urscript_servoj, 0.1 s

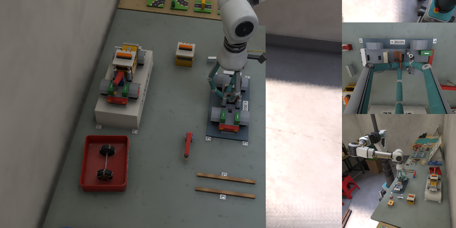R joints 96 56 -111 94 -89 74 142, 512 -279 59, -2 -2 -100, 25 97 -2, 3, tips 0 -5 196, 7 8 199, -7 6 198. Torso joints 362. Camera 372 553 1016, 22 -58 -79, -92 -39 3
servoj([1.6782, 0.9772, -1.9393, 1.6385, -1.5553, 1.2889, 2.4741])
rq_move(251)
set_thumb([0.000, -0.005, 0.196])
set_index([0.007, 0.008, 0.199])
set_middle([-0.007, 0.006, 0.198])
set_torso([0.362])

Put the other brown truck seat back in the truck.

servoj([1.6768, 0.9751, -1.9395, 1.6409, -1.5575, 1.2912, 2.4783])
rq_move(255)
set_thumb([0.000, 0.002, 0.195])
set_index([-0.006, -0.004, 0.193])
set_middle([0.005, -0.003, 0.193])
set_torso([0.361])
